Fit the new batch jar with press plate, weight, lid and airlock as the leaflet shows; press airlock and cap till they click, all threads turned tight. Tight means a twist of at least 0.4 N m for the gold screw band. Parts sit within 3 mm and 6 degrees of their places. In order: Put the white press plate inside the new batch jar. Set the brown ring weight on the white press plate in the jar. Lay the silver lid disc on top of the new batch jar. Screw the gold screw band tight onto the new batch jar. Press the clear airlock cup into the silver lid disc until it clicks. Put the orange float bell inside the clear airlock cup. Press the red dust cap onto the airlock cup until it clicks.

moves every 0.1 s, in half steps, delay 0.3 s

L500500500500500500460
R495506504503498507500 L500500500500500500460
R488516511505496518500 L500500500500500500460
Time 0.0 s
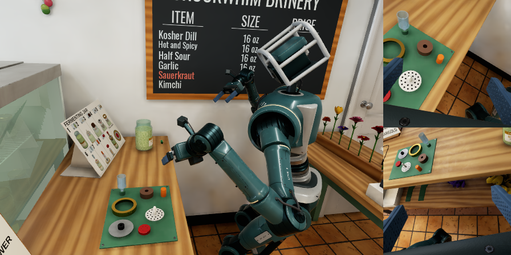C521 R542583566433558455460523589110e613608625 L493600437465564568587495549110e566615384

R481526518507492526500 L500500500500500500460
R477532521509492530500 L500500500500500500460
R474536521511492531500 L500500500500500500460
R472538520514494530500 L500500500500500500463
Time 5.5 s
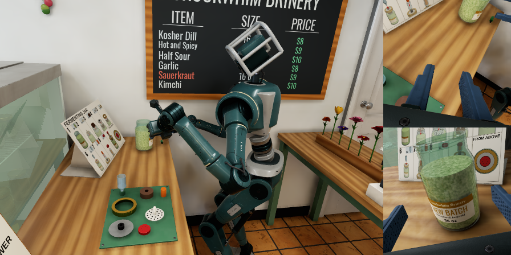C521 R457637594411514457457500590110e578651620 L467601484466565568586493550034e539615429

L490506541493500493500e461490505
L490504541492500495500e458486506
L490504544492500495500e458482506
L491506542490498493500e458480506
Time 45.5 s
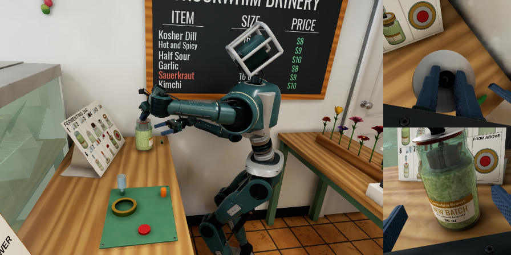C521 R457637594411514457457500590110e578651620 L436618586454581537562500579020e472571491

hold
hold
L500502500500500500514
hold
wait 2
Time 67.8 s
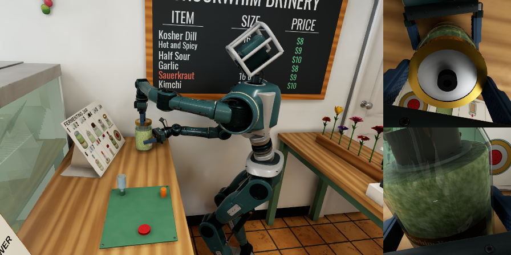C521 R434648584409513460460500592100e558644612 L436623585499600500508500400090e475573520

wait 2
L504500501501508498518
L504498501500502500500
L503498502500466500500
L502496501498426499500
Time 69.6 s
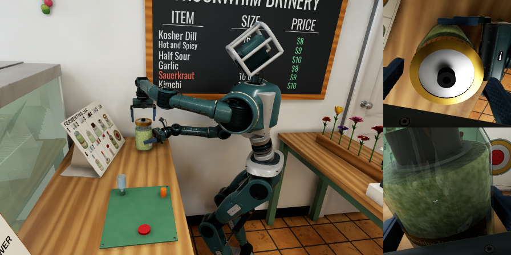C521 R434648584410513458458500591100e558644613 L437621585500600500595500532108e475571520

hold
hold
L500484500500500500500
L499468494501496503460
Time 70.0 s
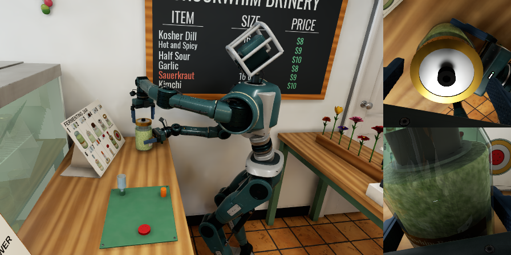C521 R434648584410513458458500591100e558644613 L437620585500600501578500562108e475570520

L498462475504490505460
L498470448506484506460
L497480421506476509462e485480395
L497490402507472512500
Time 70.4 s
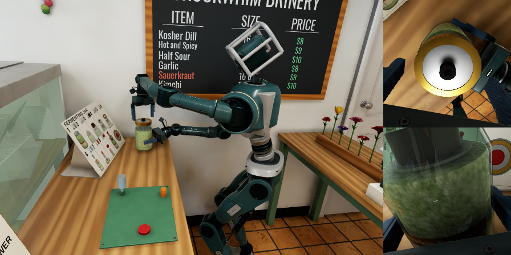C521 R434648584410513458457500590100e558644613 L437615583498600502576501565096e474568516

L498500394508472513500
L496506392508470513500
L496510392507470514500
L496512392507470514500
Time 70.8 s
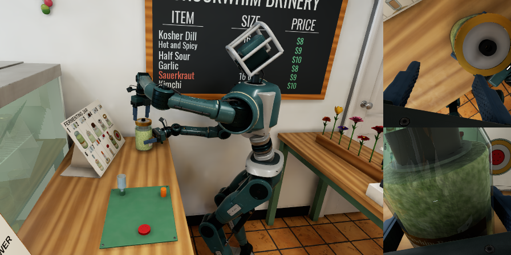C521 R434648584410513458457500590100e558643613 L437612563488599506562502579060e473565491

L495514394506472513500
L495516394506472513500
L496518392505470515500
L496520392505470515500
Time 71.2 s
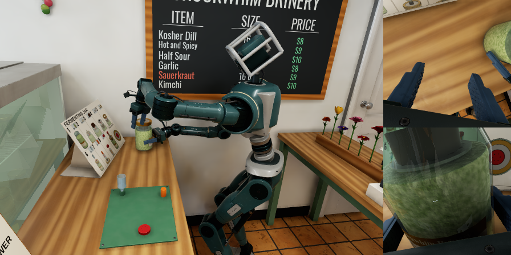C521 R434648584410513458457500590100e558643613 L436614542477597508544503590058e476567471

L496520392505470515500
L496520392502470516500
L496522392502472516500
L495524394502472516500
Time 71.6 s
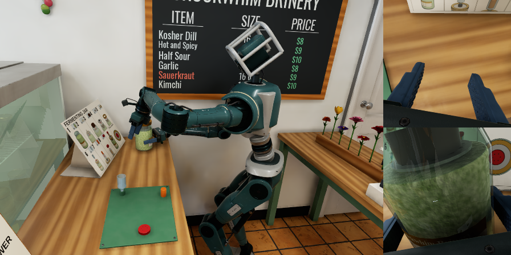C521 R434648584410513458457500590100e558643613 L436619515463593505520503598058e490573446

L495526394502470516500
L497528395502470516500
L498530398502472516500
L498530408500476514500
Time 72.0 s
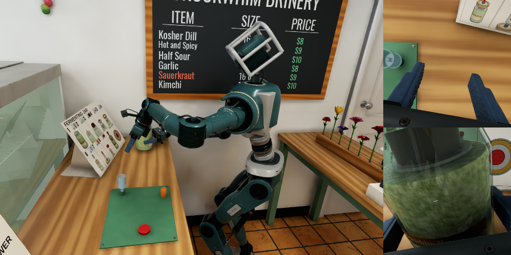C521 R434648584410513458457500590100e558643613 L435623495453588499501502600058e502577435

L498526430500482512500
L498520456500486507500e528508490
L500512478e512508496
L500504493499498502500e504504501
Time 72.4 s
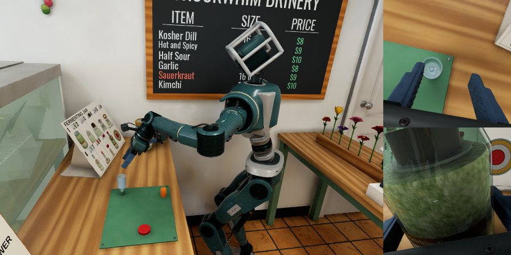C521 R434648584410513458457500590100e558643613 L435629474444582489481500598058e516579426

Le501502503
L499500502
hold
L499504502
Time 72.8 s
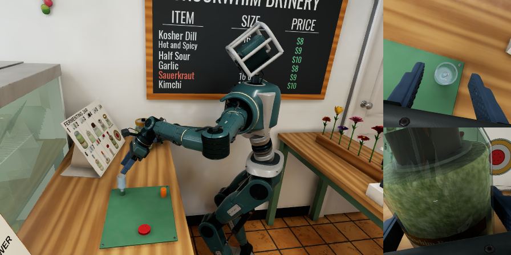C521 R434648584410513458457500590100e558644613 L435631469442581487477499597058e520580425

L496514499
L493526500
L487538501
L486544500
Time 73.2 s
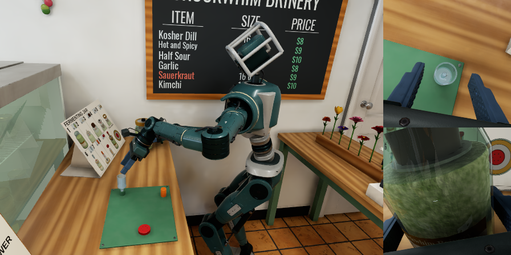C521 R434648584410513458457500590100e558644613 L435632470442581487477500597058e520581425

L488548500
L493544500
L497538501
L497528501
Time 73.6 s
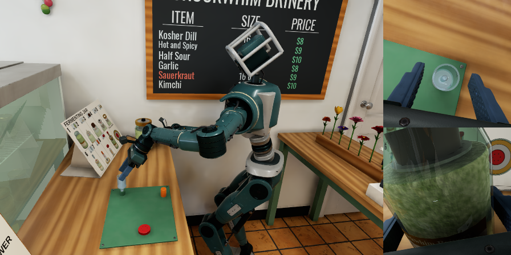C521 R434648584410513458457500590100e558644613 L432640470443581486477500597058e517580426

L500516500
hold
L500500500
L498500499500500500460
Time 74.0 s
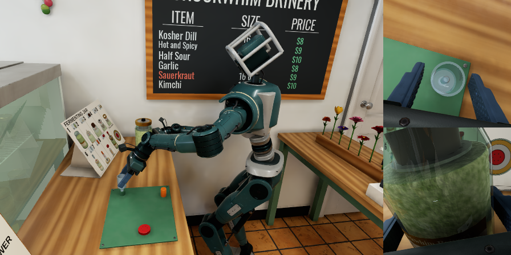C521 R434648584410513458457500590100e558644613 L431648470442581486477500597058e514580427

L500500500500500500460
L500500500500500500460
L500500500500500500460
L500500500500500500460
hold
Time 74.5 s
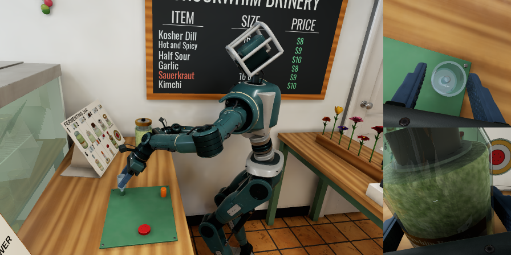C521 R434648584410513458457500590100e558644613 L431648470442581487477500597049e514580427

hold
hold
L497484501
L498464503
L500450512500504500500
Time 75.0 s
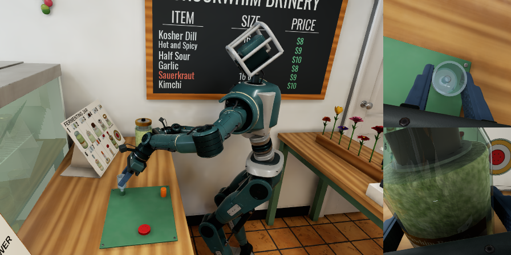C521 R434648584410513458457500590100e558644613 L431648470442581487477500597035e514580427

L500442526500510500500
L502440552500516500500
L504442574500520500500
L505448587498522499500
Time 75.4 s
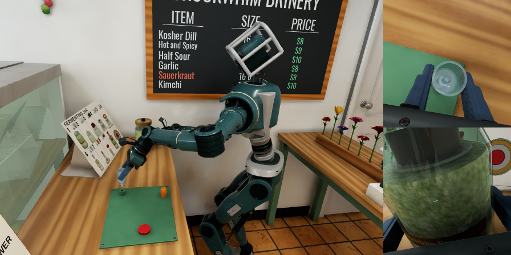C521 R434648584410513457457500590100e558644613 L431640471442581488479499598035e516580427

L506454593500522500500
L506458597501522498500
L506460597501522498500
L506462597500522500500e450478539
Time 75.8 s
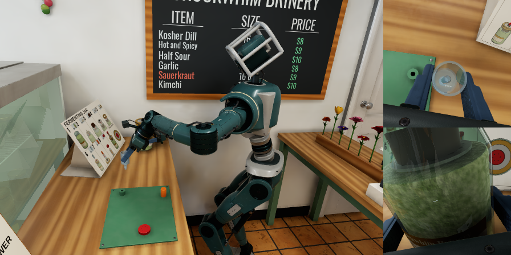C521 R434648584410513457457500590100e558644613 L433626490441581498496500600035e509579430

L507464598500522500500e449472545
L507466598500522500500
L507468598500522500500
L508470601502524501500
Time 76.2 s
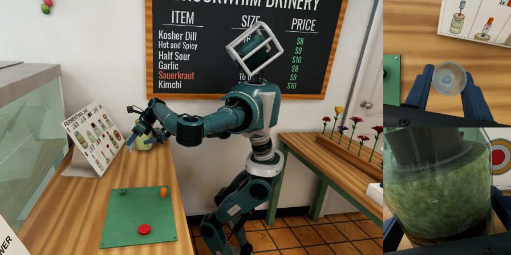C521 R434648584410513458457500590100e558643613 L434618509441581506510500599035e500576437

L508472601502522501500
L508472601500522500500
L508474601500522500500
L508476601501522498500
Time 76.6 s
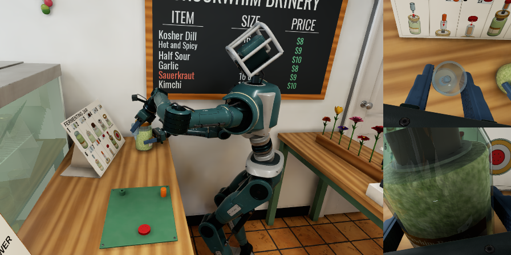C521 R434648584410513458457500590100e558644614 L436611534443581517529500596035e486570452

L508476601501522498500e470476571
L510480602502524501500e474478572
L510482602502522501500e478484574
L508486596500520500500e481488576
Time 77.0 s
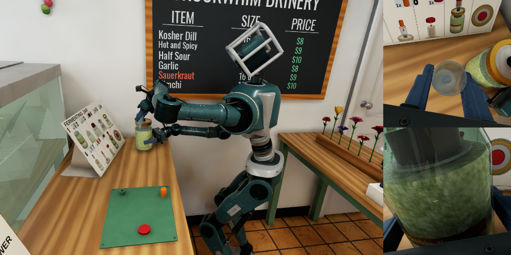C521 R434648584410513457457500590100e558644614 L437606553447581525543500590035e480567463

L507490588500520500500
L505494568502516501500
L504500545502510501500
L501502520
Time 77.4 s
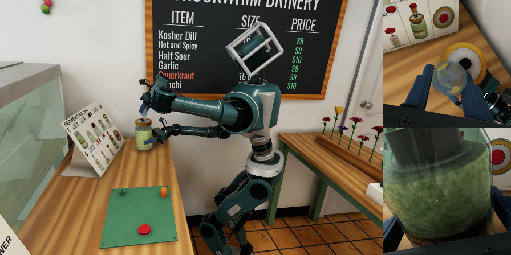C521 R434648584410513458457500590100e558644613 L439602575452581533557500582035e475563480

L501500506
hold
hold
L489502505
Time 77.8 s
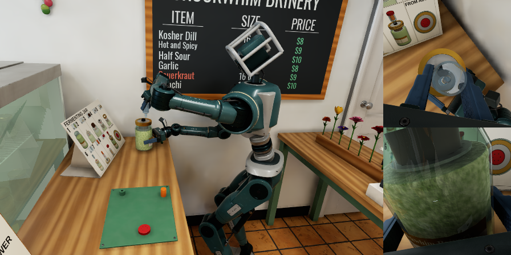C521 R434648584410513458457500590100e558643613 L440601583453581537562500579035e473563488

L481504511
L481506514
L485506512
L490508508
L493510503
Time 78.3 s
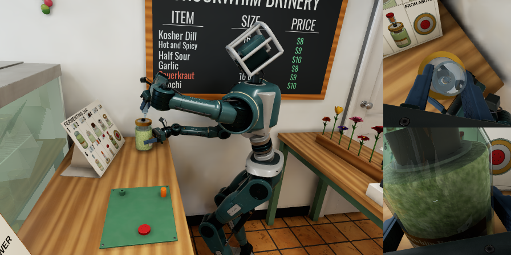C521 R434648584410513458457500590100e558643613 L438602584454581536562500579035e473563490

L497516501
L500518500
L500516500
L500514500
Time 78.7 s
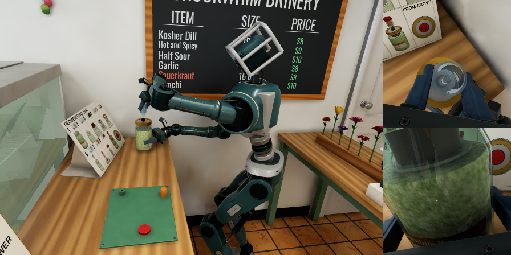C521 R434648584410513458457500590100e558643613 L436603586453581536562500579035e473564492

hold
hold
hold
L500508500
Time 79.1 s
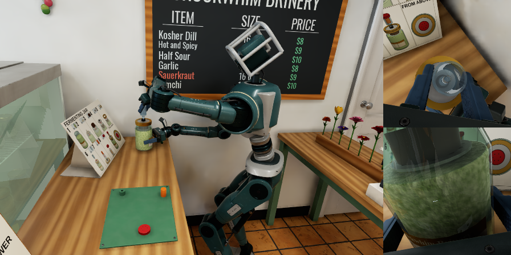C521 R434648584410513457457500590100e558643613 L436607586453581537562500579035e472566491

L500516500
L500522500
L498528499
L497534501
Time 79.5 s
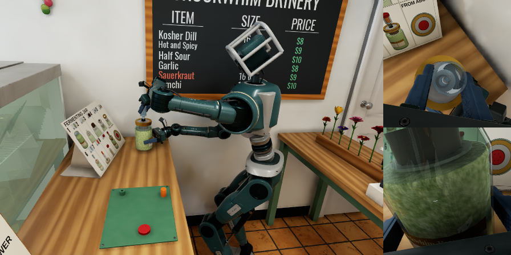C521 R434648584410513457457500590100e558643613 L436607586453580537562500579035e472566491

L498536499
L498538499
hold
hold
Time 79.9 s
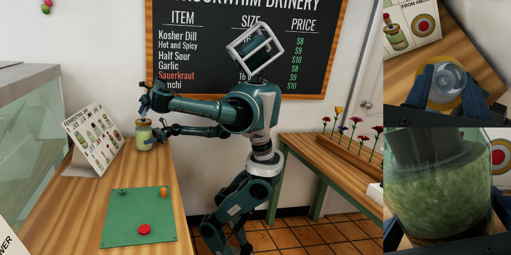C521 R434648584410513457457500590100e558643613 L436608586452579537562500579035e472566491

L500528500
L500518500
L500508500
L500500500
L500496500
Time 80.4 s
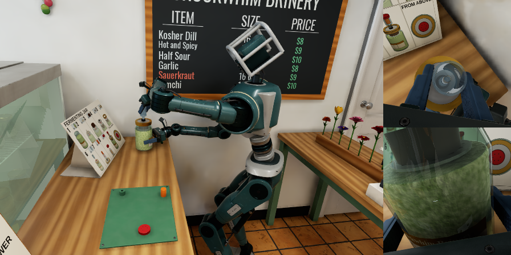C521 R434648584410513458457500590100e558643613 L436608586452579537562500579035e472567491

L500492500
hold
hold
hold
L500496500
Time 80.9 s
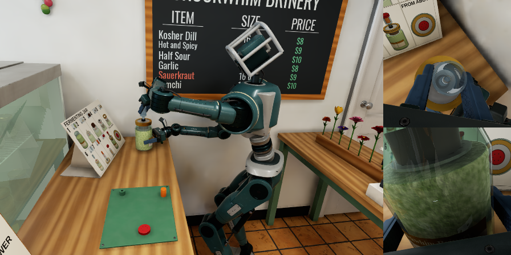C521 R434648584410513457457500590100e558644613 L436608586453580537562500579035e472566491

L500500500501500498517
hold
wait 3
L500500500
L501504498
